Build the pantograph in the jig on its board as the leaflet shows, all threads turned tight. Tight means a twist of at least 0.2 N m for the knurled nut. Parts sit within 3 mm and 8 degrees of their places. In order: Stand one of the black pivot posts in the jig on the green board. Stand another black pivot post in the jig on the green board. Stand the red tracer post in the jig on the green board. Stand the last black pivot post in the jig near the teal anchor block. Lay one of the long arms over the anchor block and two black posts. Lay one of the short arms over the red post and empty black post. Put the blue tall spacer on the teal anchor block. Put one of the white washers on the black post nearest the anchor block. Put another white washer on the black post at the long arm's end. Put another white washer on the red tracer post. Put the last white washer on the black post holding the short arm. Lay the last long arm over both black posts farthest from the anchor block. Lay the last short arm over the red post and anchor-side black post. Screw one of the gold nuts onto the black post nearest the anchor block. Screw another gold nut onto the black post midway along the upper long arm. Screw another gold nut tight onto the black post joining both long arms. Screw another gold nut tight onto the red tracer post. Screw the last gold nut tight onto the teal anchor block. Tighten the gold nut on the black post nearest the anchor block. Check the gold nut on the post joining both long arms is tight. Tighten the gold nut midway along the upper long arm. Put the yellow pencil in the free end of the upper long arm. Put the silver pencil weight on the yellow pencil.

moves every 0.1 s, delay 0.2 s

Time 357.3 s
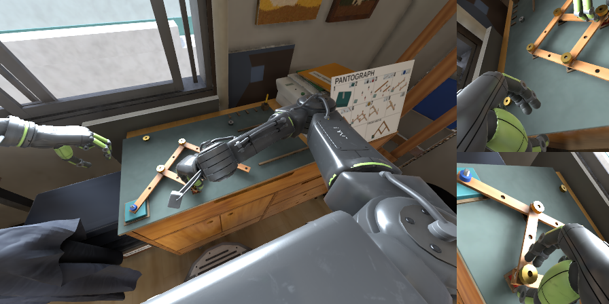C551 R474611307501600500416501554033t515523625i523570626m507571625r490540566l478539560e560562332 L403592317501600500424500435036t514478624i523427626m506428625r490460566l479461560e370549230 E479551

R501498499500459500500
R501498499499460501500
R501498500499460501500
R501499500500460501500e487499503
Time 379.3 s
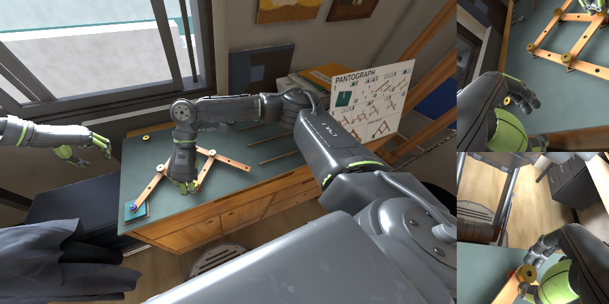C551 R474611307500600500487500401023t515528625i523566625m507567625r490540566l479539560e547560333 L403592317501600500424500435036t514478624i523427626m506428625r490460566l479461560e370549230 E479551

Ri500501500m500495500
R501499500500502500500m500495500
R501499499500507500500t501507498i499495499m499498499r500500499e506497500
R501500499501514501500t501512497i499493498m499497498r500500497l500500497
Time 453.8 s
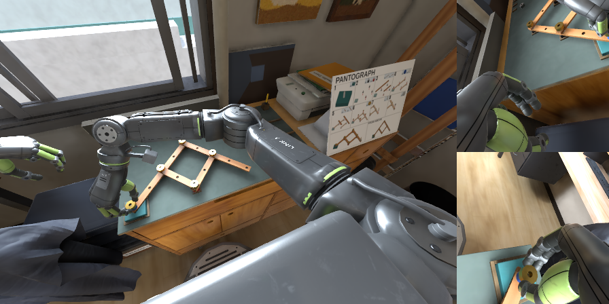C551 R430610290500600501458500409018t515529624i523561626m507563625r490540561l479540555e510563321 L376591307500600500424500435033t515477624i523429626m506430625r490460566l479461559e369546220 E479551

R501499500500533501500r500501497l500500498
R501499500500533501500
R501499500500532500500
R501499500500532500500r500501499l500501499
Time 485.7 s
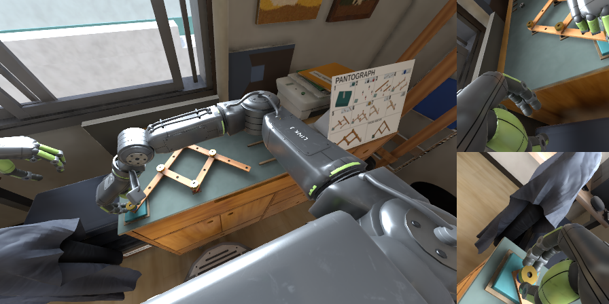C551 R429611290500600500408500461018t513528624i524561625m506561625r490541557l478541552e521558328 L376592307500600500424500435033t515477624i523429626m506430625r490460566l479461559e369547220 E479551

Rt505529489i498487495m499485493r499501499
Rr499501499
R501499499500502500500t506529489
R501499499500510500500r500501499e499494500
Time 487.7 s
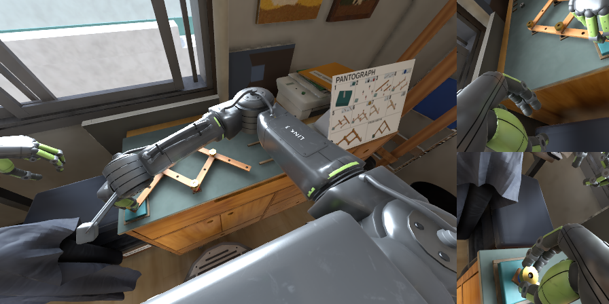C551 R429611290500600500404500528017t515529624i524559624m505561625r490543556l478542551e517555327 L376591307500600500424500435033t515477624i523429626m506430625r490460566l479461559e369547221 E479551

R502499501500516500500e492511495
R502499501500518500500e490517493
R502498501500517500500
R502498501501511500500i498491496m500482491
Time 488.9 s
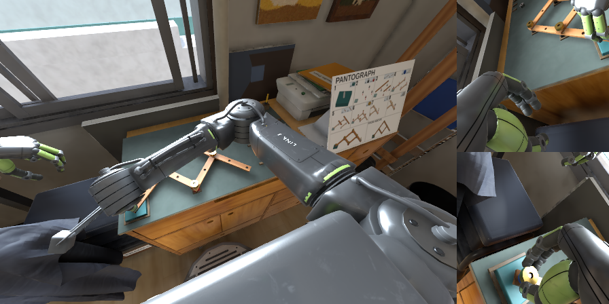C551 R429611290499600500417499556017t513529624i524559624m508562625r490543556l478542551e512561323 L376592307500600500424500435033t515477624i523429626m506430625r490460566l479461559e369547221 E479551

R502499501500507500500
Rt510528489i498492497m497480490
hold
hold
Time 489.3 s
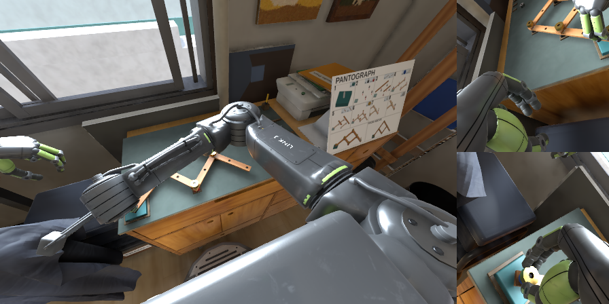C551 R429611290499600500424499565017t511529624i524558624m508563626r490543556l478542551e510562322 L376592307500600500424500435033t515477624i523429626m506430625r490460566l479461559e370547221 E479551

Rt506515496i499496499m498489496
Rt499500500i500499500m501500500
Rt499498500i500502500m501502500
R502499501t500496500i500504500m501504500
Rt501495500i500508500m499508499r500499502l500499501
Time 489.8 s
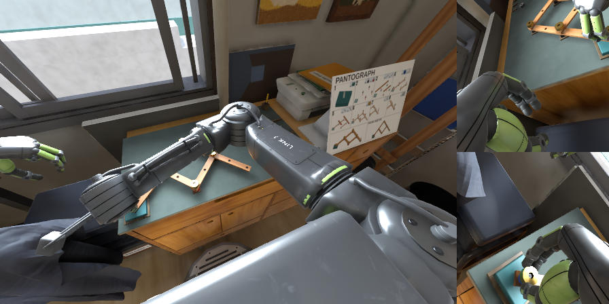C551 R429611290499600500424499565019t511527624i524559624m508564626r490543556l478542551e510562322 L376592307500600500424500435033t515477624i523429626m506430625r490460566l479461559e370547221 E479551

Rt503495500i500510500m499506499r500498506l500500503
Rt503498501i499508501m498503500r500498506l500499503
Rt502500500i499504501r500499503l501498506
Rr500500505
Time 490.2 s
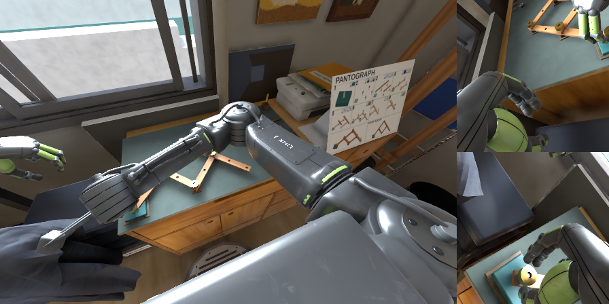C551 R429611290499600500425499566033t513522624i524568624m508571625r490541559l478541553e509561321 L376592307500600500424500435033t515477624i523429626m506430625r490460566l479461559e369547220 E479551

Rt501501500
Rl500500502
hold
Rr500500501
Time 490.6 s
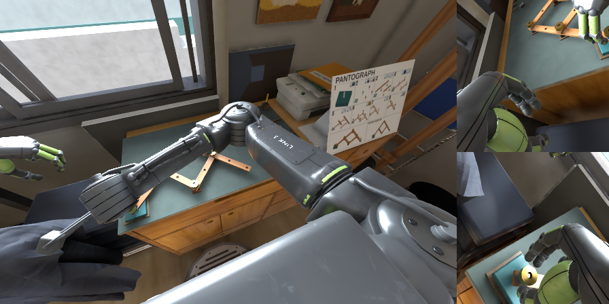C551 R429611290499600500425499566033t515523624i523571625m506571626r490540565l479539558e509561321 L376592307500600500424500435033t515477624i523429626m506430625r490460566l479461559e369547220 E479551

hold
hold
R502498499
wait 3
R501499500500486499500
R502498501500472499500
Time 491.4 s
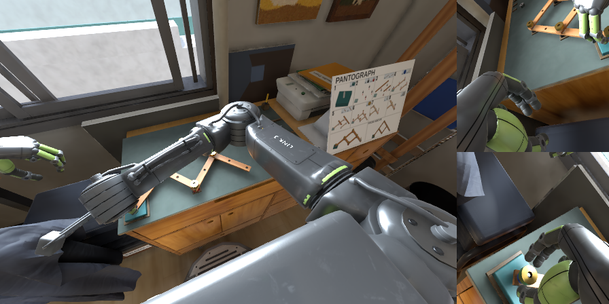C551 R430611290499600500425499566033t515523624i523571625m506571626r490540566l478539559e509561321 L376592307500600500424500435033t515477624i523429626m506430625r490460566l479461559e369547220 E479551

R502498501500467500500
R502499500499469500500
R501499500500480500500
R500498500500493501500e503496502
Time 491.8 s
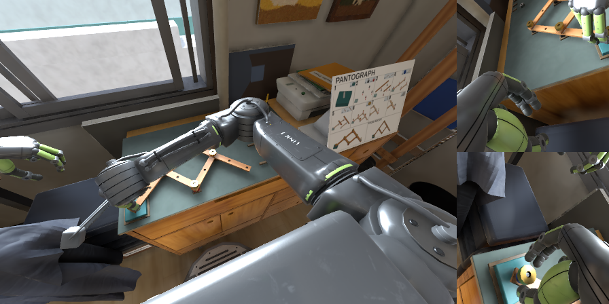C551 R430611290500600500407500538033t515523624i523571625m506571626r490540566l478539559e516561325 L376592307500600500424500435033t515477624i523429626m506430625r490460566l479461559e369547220 E479551

R501499499
hold
hold
hold
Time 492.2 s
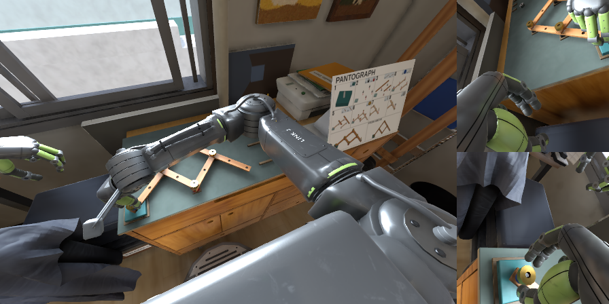C551 R430610290500600500402500521033t515523624i523571625m506571626r490540566l478539559e519559327 L376591307500600500424500435033t515477624i523429626m506430625r490460566l479461559e369547220 E479551

R501500499t500505500i500495500m500494500
hold
R501500499i500495500m500494500
Rt500499500i500495500m500494500
Rt500499500i500495500m500494500
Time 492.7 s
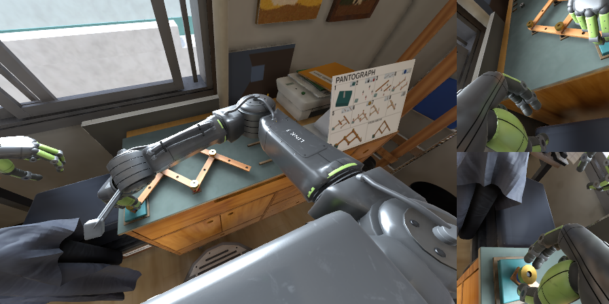C551 R430611290500600500402500521026t515526624i524567625m506566626r490540566l478539559e519560327 L376591307500600500424500435033t515477624i523429626m506430625r490460566l479461559e369547220 E479551

R501499500i500495500m500494500
Rt500502500i500499500m500498499
Rt501515496i499494498m499493496r500500499l501500499
Rt503528490i498489495m499488493r500500497l501500497
Rt504535485i497484493m499483491
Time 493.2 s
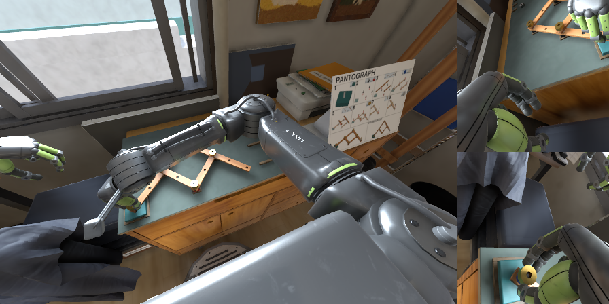C551 R430611290500600500402500521022t515525625i524562626m507561626r490540566l478539559e519560327 L376591307501600500424500435033t515477624i523429626m506430625r490460566l479461559e369547220 E479551

Rt504533487r500500497
R501498500500504500500i498483494m499483492r500500497l501500498
R501499500500523499500t505532487l501501498
R502499500500544499500r500500497l500501498
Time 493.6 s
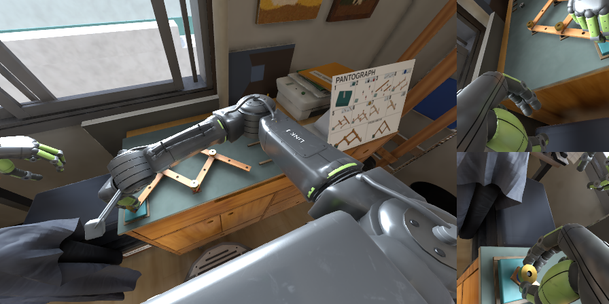C551 R430611290500600500402500521017t514529624i523562625m507561625r490540563l479539556e519560327 L376591307500600500424500435033t515477624i523429626m506430625r490460566l479461559e369547220 E479551

R502499500501555500500t508533486m499482491r500500497l500500498
R502499501501554500500e461507473
R502498500501525500500t513532486m498481490r500501497l500501498
R502498500501491500500t516532487m496480490l500501498
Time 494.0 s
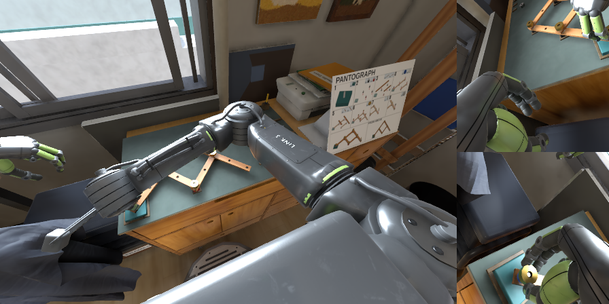C551 R430611290501600499427501569016t508530623i526559625m507561626r490540560l479540554e509562321 L376591307500600500424500435033t515477624i523429626m506430625r490460566l479461559e369547220 E479551

R503498501500484500500
Rt518532486r499501499l500501499
hold
Ri495484493m500483491r500501499
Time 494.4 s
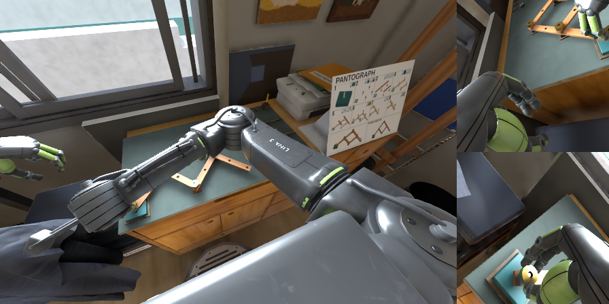C551 R430611290500600500435500576015t509530623i526559625m505560625r490541557l479541551e507563320 L376592307500600500424500435033t515477624i523429626m506430625r490460566l479461559e369547221 E479551

Rt511526490i496487494m500486493
Rt504510498i498495499m501494498
Rt499499500i500501500m501501500r500499500
Rt500497500i500503500m501503500
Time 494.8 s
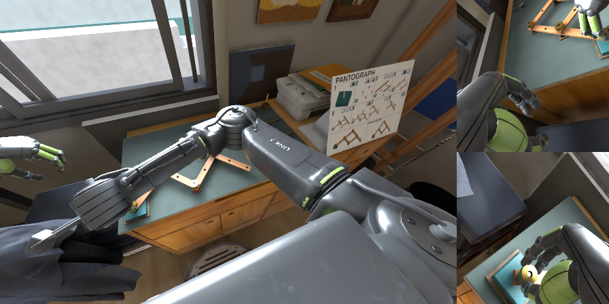C551 R430611290500600500434501575015t512530623i526559625m503560625r490542556l478542551e507563320 L376592307500600500424500435033t515477624i523429626m506430625r490460566l479461559e369547221 E479551

Rt500496500i500505500m500505500
Rt502493500i499509500m500510500r500499504l500499501
Rt503494500i498509500m501508500l501498505
Rt503498501i498505500r500499507l500499504
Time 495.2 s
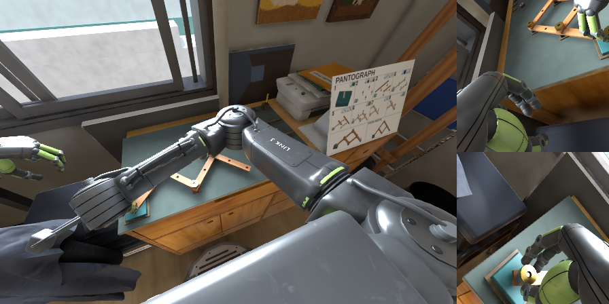C551 R430611290501600500434501575022t511526624i526563625m505563625r490541556l478542551e507563320 L376592307500600500424500435033t515477624i523429626m506430625r490460566l479461559e369547220 E479551

Rm501501500l501498504
Rm501500500r500500504l500499504
R501499499t501501500l500499504
Rr500500502l500500502
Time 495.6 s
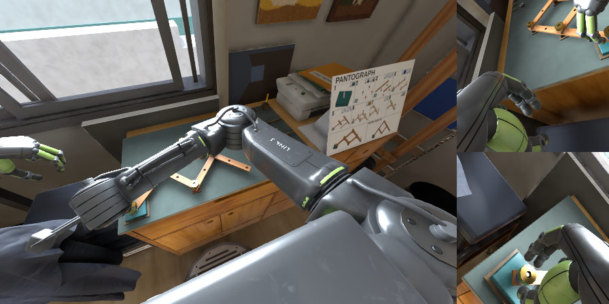C551 R430611290501600500434501575034t514522624i524571625m506571625r490540563l478540555e507563320 L376592307500600500424500435033t515477624i523429626m506430625r490460566l479461559e369547220 E479551

Rl500500501
R501499499500498500500
R501498499500484501500e511496508
R501497499500468501500
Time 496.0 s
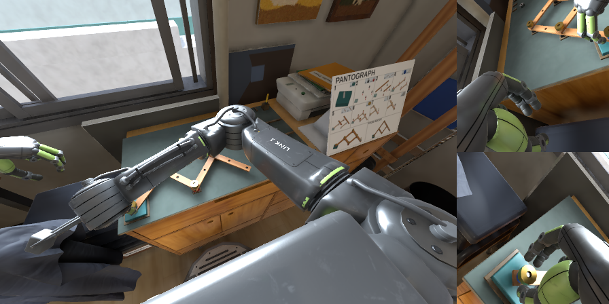C551 R430611290501600500434501575033t515523624i524570625m506571625r490540566l478539559e507563320 L376592307500600500424500435033t515477624i523429626m506430625r490460566l479461559e369547220 E479551

R502498499500460500500
R501498499500459500500e525494514
R501498500500474501500
R501498500500490501500
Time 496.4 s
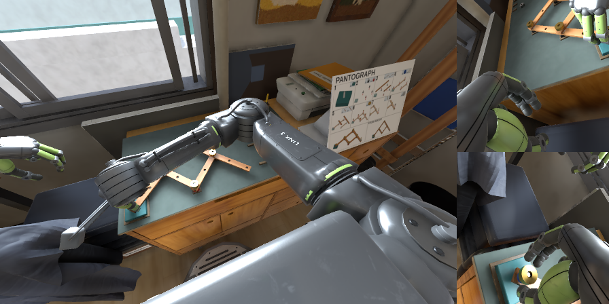C551 R430611290501600500407501537033t515523624i524570625m506571625r490540566l478539559e515561324 L376591307500600500424500435033t515477624i523429626m506430625r490460566l479461559e369547220 E479551

hold
hold
R501500500t500505500i499496500m500495500
R501501500
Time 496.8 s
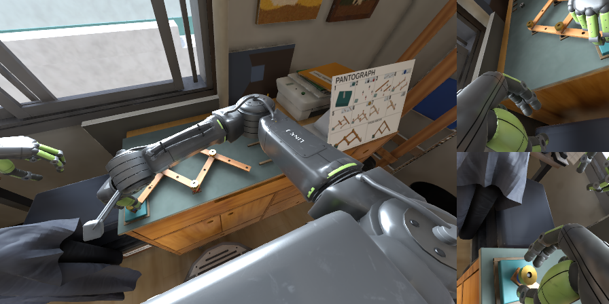C551 R430611290500600500402500521033t515523624i524570625m506571625r490540566l478539559e519560327 L376592307500600500424500435033t515477624i523429626m506430625r490460566l479461559e369547220 E479551

Rt500505500i500496500m500495500
Rt500499500i500496500m500495500
Rt500499500i500496500m500495500
R501499500i500496500m500495500
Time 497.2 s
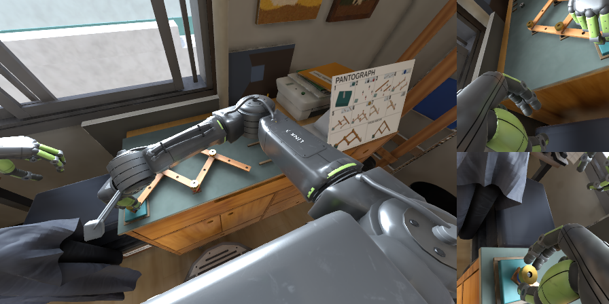C551 R430611290500600500402500521025t515526625i524566625m506565625r490540566l478539559e519560327 L376592307500600500424500435033t515477624i523429626m506430625r490460566l479461559e369547220 E479551

Ri500496500m500499500
Ri500496500
Rt500502500i500499500m500498499
Rt501515496i499495498m500492497r500501499l501500499
Rt503528491i498488496m499486494r500500497l501501498
R502499499500504500500t503531489i498486495m499485493l501501497
R501499499500524500500t503524492i498488496m499487494r500500497
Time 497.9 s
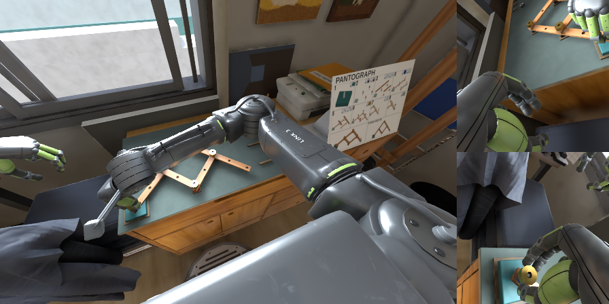C551 R430611290500600500402500521021t515526625i524562625m507562626r490540566l479539559e519560327 L376592307500600500424500435033t515477624i523429626m506430625r490460566l479461559e369547220 E479551

R501499500500544500500t504527490i497487495m499486493r500500497l500500498
R501499501500555500500t506530488i497486494m499483492r500500497l500500498e462505477
R502499502500555500500t507532486i497486494m498480490r500500497l500500498
R503499502501526500500t510532486i498489495r500500497l500501498
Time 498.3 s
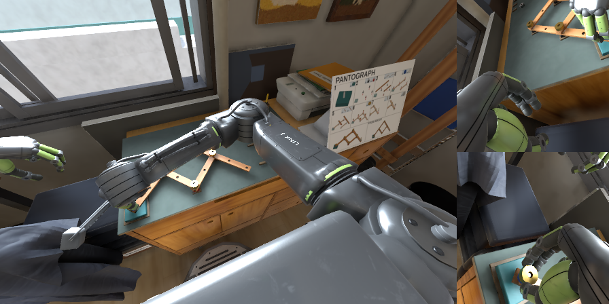C551 R429611290500600499415500552017t512529624i524559625m507562626r491540562l479540556e513562323 L376592307500600500424500435033t515477624i523429626m506430625r490460566l479461559e369547220 E479551

R504498502501492500500t514532487i498490496m498477489l500501498
R503498503500484500500m503480490r499501498l500501498
R502498502i497487495l500501498
hold
